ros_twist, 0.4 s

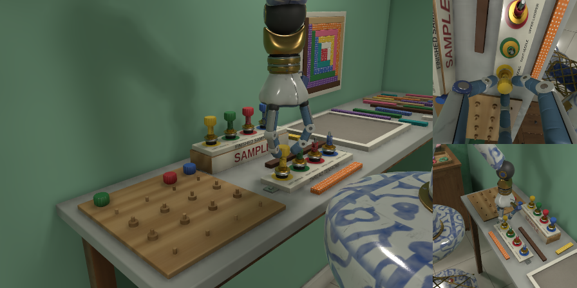R 422 -3 75, 0 -1 -100, -99 16 0, 30, tips 0 -24 147, 19 11 146, -19 12 146. Base. Camera -80 468 314, 80 -51 -32, -54 -84 -4

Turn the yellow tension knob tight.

twist: {linear: {x: 0.000, y: 0.001, z: 0.005}, angular: {x: 0.00, y: 0.00, z: 0.99}}
gripper: {position: 0.038}
thumb: {thumb_x: 0.000, thumb_y: 0.000, thumb_z: 0.000}
index: {index_x: 0.002, index_y: 0.001, index_z: 0.000}
middle: {middle_x: 0.000, middle_y: 0.000, middle_z: 0.000}
cmd_vel: {linear: {x: 0.000, y: 0.000}, angular: {z: 0.000}}
